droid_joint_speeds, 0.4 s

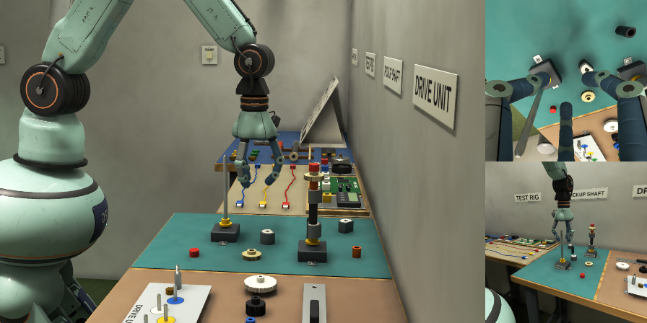R joints 19 22 111 3 40 46, 415 -147 934, -1 -1 -100, 39 -92 0, 46, tips 0 -31 146, 27 16 147, -27 15 146. Torso joints 275. Base. Camera 292 -1378 1230, 8 98 -20, 100 -8 0

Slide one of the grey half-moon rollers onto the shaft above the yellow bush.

[0.12, 0.41, -0.25, 0.07, -0.14, 1.18, 0.68, 0.000, 0.000, 0.000, 0.000, 0.000, 0.000, 0.000, 0.000, 0.000, 0.000, 0.000, 0.000, 0.000]
